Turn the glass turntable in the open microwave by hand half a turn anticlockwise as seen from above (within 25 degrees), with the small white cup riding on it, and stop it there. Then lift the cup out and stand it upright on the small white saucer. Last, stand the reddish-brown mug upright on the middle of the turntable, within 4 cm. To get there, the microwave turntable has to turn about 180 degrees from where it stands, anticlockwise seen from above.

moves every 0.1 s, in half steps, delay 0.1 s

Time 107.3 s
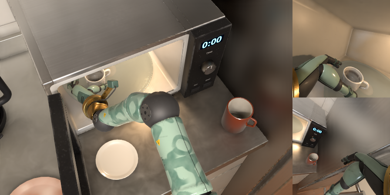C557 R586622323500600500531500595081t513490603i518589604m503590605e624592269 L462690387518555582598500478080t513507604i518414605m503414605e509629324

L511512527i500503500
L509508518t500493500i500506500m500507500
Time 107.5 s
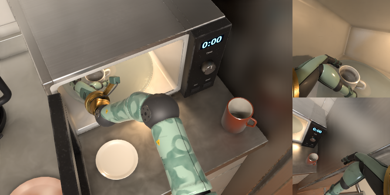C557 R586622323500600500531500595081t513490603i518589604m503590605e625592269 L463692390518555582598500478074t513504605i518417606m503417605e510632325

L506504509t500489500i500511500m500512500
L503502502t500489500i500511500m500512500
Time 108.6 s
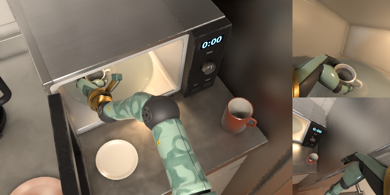C557 R586622323500600500531500595081t513490603i518589604m503590605e625592269 L464693393518555582598500478050t513491605i518428605m503429605e510634325

Lt500490499i500507500
hold
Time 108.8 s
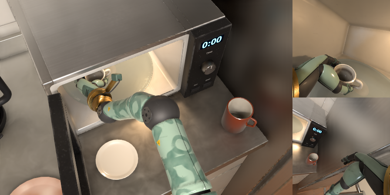C557 R586622323500600500531500595081t513490603i518589604m503590605e625592269 L463693392518555582598500478049t513492604i517430605m503431605e510634325

hold
L505486493
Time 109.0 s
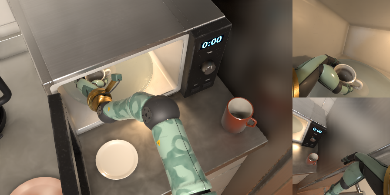C557 R586622323500600500531500595081t513490603i518589604m503590605e625592269 L463693392518555582598500478049t513492604i518430605m503431605e510634325

L506474487e510484500
L514478466
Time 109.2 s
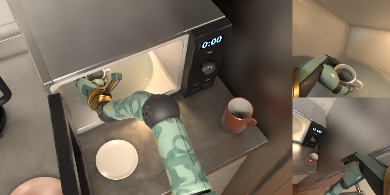C557 R586622323500600500531500595081t513490603i518589604m503590605e625592269 L464690391518555582598500478049t512492604i518430605m503431605e511631325

L522486440
L528492420
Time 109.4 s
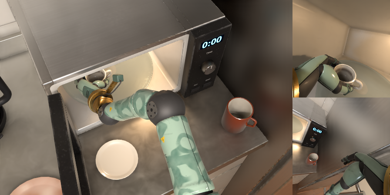C557 R586622323500600500531500595081t513490603i518589604m503590605e625592269 L465689387518555582598500478049t512492604i518430605m503431605e512629325

L532498408
L533502403
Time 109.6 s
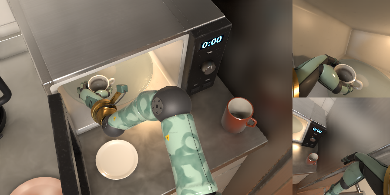C557 R586622323500600500531500595081t513490603i518589604m503590605e625592269 L469688376518555582598501478049t512492604i518430605m503431605e515623324

L533508403
L533514403e501508503
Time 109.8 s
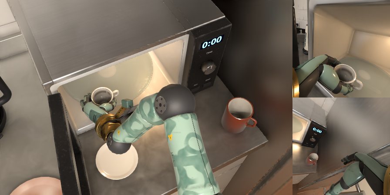C557 R586622323500600500531500595081t513490603i518589604m503590605e624592269 L472689368518555582598501479049t512492604i518430605m503431605e516622324

L531516402e494518505
L530518404e482528505
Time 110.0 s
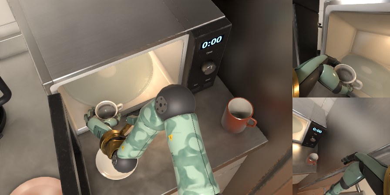C557 R586622323500600500531500595081t513490603i518589604m503590605e624592269 L475690357518555582598501478049t512492604i518430605m503431605e516622324

L529522406e472540505
L524526412
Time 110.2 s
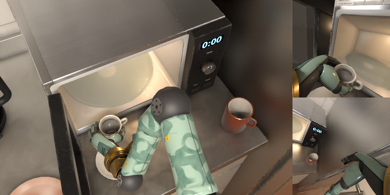C557 R586622323500600500531500595081t513490603i518589604m503590605e624592269 L479693344518555582598501478049t512492604i518430605m503431605e512627325

L518526425
L510528451
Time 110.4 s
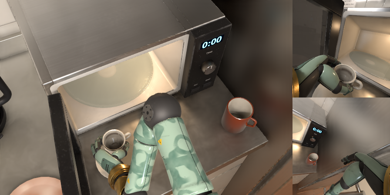C557 R586622323500600500531500595081t513490603i518589604m503590605e624592269 L481695338518555582598501478049t512492604i518430605m503431605e510630325

L504526476t502489500i500505500
L501516491
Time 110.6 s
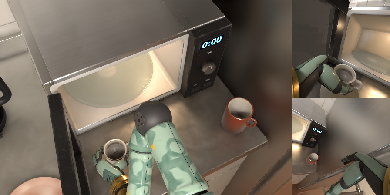C557 R586622323500600500531500595081t513490603i518589604m503590605e624592269 L482698334518555582598500478049t512492604i518430605m503431605e506636324

hold
hold
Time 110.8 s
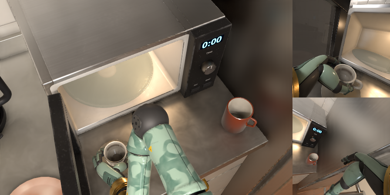C557 R586622323500600500531500595081t513490603i518589604m503590605e624592269 L482700334518555582598500478050t513492605i518429605m503431605e505638324

hold
hold
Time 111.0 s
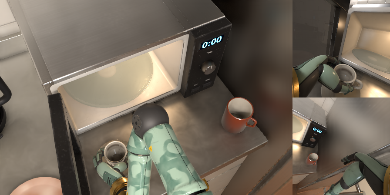C557 R586622323500600500531500595081t513490603i518589604m503590605e625592269 L482700334518555582598500478050t513492605i518429605m503431605e505638324

hold
hold
L501500498
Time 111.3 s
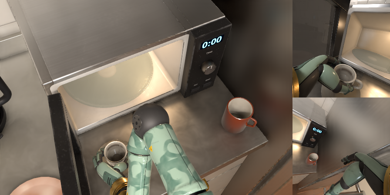C557 R586622323500600500531500595081t513490603i518589604m503590605e624592269 L482700334518555582598500478050t513492605i518429605m503431605e505638324

L501500498
hold
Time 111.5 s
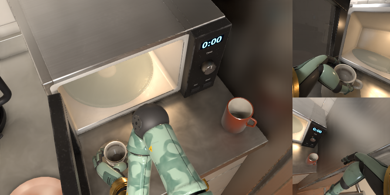C557 R586622323500600500531500595081t513490603i518589604m503590605e624592269 L482700334518555582598500478050t513492605i518429605m503431605e505638324

Lt500489499
hold
L499504497
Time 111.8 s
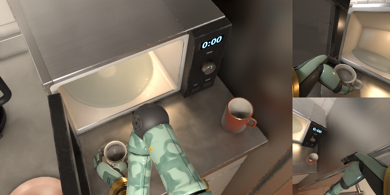C557 R586622323500600500531500595081t513490603i518589604m503590605e624592269 L482700334518555582598500478049t513492605i518429605m503431605e505638324

L499510502
L499512502
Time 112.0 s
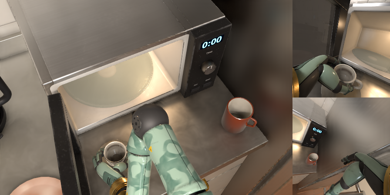C557 R586622323500600500531500595081t513490603i518589604m503590605e624592269 L481701334518555582598500478049t513492605i518429605m503431605e505639324

L500510500
L501508498
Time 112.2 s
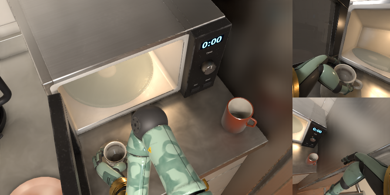C557 R586622323500600500531500595081t513490603i518589604m503590605e624592269 L481702335518555582598500478049t513492605i518429605m503431605e504640324

L499508497
L501506496t500494500i500503500m500502500
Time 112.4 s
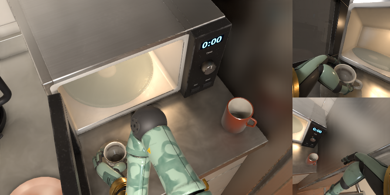C557 R586622323500600500531500595081t513490603i518589604m503590605e624592269 L481703335518555582598500478049t513492605i518429605m503431605e504640324

L502502497500498500500t500499500i500501500m500501500
Lt500502500i500498500m500498500
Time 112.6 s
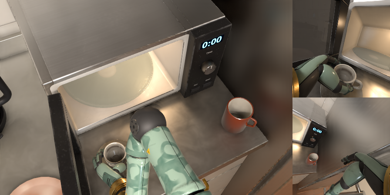C557 R586622323500600500531500595081t513490603i518589604m503590605e625592269 L481704335518555582598500479051t513493605i518429605m503430605e504641323

Lt500503500i500497500m500497500
Lt500503500i500496500m500496500
Lt500507500i500492500m500492500
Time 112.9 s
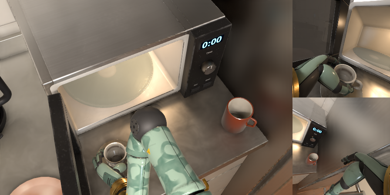C557 R586622323500600500531500595081t513490603i518589604m503590605e625592269 L481704335517555582598500479054t513494605i518427605m503429605e504641323

Lt500514499i500488500m500484500
hold
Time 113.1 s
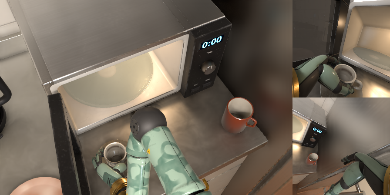C557 R586622323500600500531500595081t513490603i518589604m503590605e624592269 L481704335517555582598500479063t513498605i518422606m503424605e504641323

Li500494499
Li500497499
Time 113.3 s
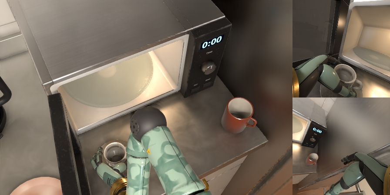C557 R586622323500600500531500595081t513490603i518589604m503590605e624592269 L481704335517555582598500479081t513508604i518414605m503413605e504641323

L502496497
L500482493
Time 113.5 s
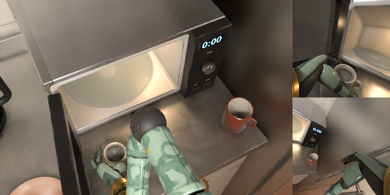C557 R586622323500600500531500595081t513490603i518589604m503590605e624592269 L481704335517555582598500479081t513509604i518415606m503412605e504641323

L501466491
L505456496501506498500
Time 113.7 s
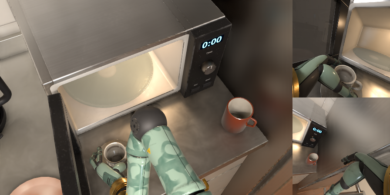C557 R586622323500600500531500595081t513490603i518589604m503590605e624592269 L481702334517555582598500479081t513509604i518414605m503412605e504639323

L514450505504512498500
L532456520507522497500
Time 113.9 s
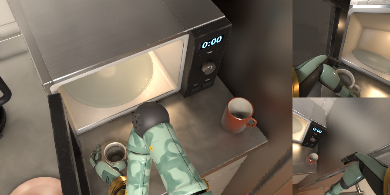C557 R586622323500600500531500595081t513490603i518589604m503590605e624592269 L481697334519555581597500477081t513509604i518414605m503412605e505636324

L553466532508530496500e542482510
L573480538509534494500
